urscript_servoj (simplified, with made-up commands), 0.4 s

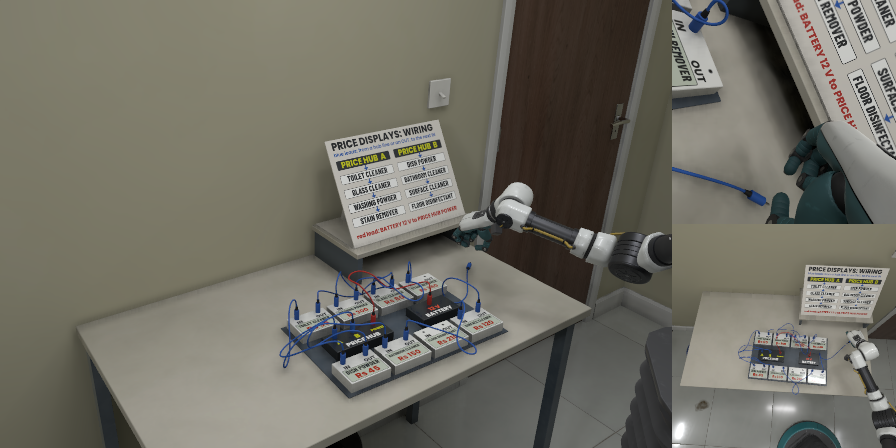R joints 26 44 74 25 -63 -2, 521 -615 80, -3 -28 -96, 98 -21 3, 9, tips 17 30 106, 17 65 108, 6 43 74, -10 40 66, -22 39 60. Torso joints 350. Base. Camera 465 1041 899, 24 -87 -42, -96 -27 2
servoj([0.4557, 0.7638, 1.2840, 0.4309, -1.0944, -0.0414])
rq_move(230)
set_thumb([0.017, 0.030, 0.106])
set_index([0.017, 0.065, 0.108])
set_middle([0.006, 0.043, 0.074])
set_ring([-0.010, 0.040, 0.066])
set_little([-0.022, 0.039, 0.060])
set_torso([0.350])
set_base([0.000, 0.000, 0.0000])

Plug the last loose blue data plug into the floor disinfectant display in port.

servoj([0.5366, 0.7439, 1.0738, 0.4693, -0.9739, -0.3013])
set_thumb([0.017, 0.029, 0.106])
set_base([0.000, 0.000, -0.0003])
